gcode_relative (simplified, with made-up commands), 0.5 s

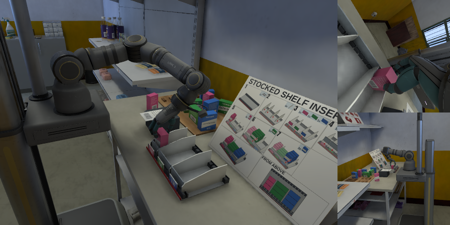R 317 -259 87, -2 27 -96, -100 -2 2, 30, tips 12 17 105, 18 59 105, 3 59 106. Base. Camera 45 -867 495, 40 81 -44, 90 -43 3

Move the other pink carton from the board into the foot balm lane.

G91 G1 X0.0 Y0.1 Z2.7 A0.0 B0.0 C0.0 S34.2
M100 (thumb) 0.8 0.2 0.0
M100 (index) 0.0 1.2 0.0
M100 (middle) 0.0 2.9 0.0
